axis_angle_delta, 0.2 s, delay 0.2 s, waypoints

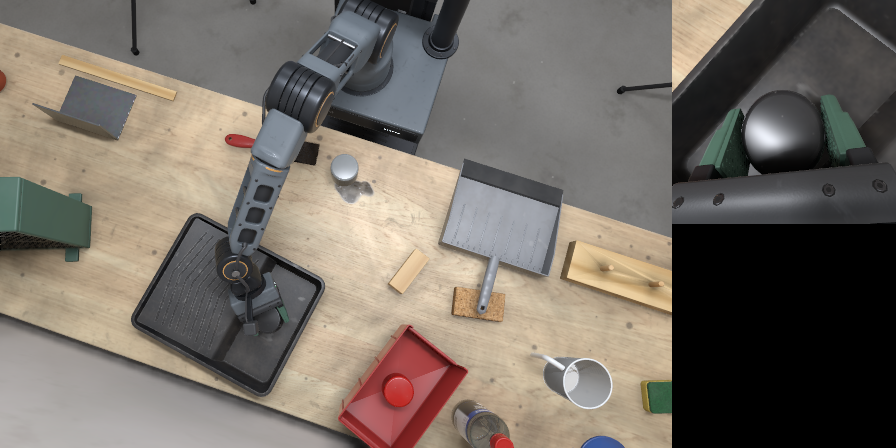R 704 -3 44, 51 47 -72, 67 -75 -1, 61. Camera 629 126 1173, -15 -5 -99, -32 95 0

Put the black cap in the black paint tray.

position: 0.2 0.1 -0.6; rotation: 0.76 0.58 -0.29 0.1; gripper: 8.2
